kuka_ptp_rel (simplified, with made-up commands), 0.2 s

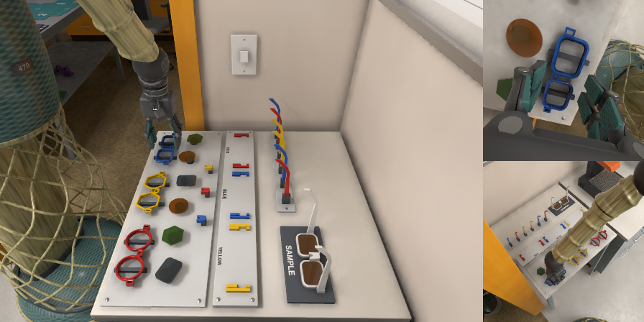R joints 127 0 42 121 -68 -35 -17, 524 87 43, 0 0 -100, -95 -33 0, 60. Torso joints 735. Base. Camera 990 -554 592, -26 72 -64, 94 34 0

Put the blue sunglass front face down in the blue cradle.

PTP_REL {A1 -0.72, A2 -0.89, A3 -0.98, A4 -0.39, A5 -0.89, A6 1.17, A7 0.66}
